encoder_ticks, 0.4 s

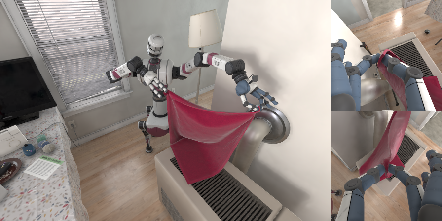R joints 121 4 113 65 104 65 -124, 653 184 1190, 17 78 -60, 96 1 28, 0, tips 0 -12 144, 23 77 145, 0 5 148, -23 77 145. L joints 153 26 -12 36 -13 -40 81, 804 646 1202, 69 42 -59, 38 -91 -20, 0, tips 0 -1 141, 23 -78 145, 0 -16 146, -23 -78 145. Torso joints 119. Camera 1455 346 1615, -80 -16 -57, -18 98 -3
3421,2096,3335,2788,3233,2788,636,0,0,-12,144,23,77,145,0,5,148,-23,77,145,3783,2346,1913,2459,1898,1596,2967,0,0,-1,141,23,-78,145,0,-16,146,-23,-78,145,119

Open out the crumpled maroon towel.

3423,2098,3301,2737,3157,2715,634,0,0,13,131,23,77,145,0,-34,118,-23,77,145,3782,2346,1908,2460,1903,1610,2991,0,0,-22,126,23,-78,145,0,24,120,-23,-77,146,119
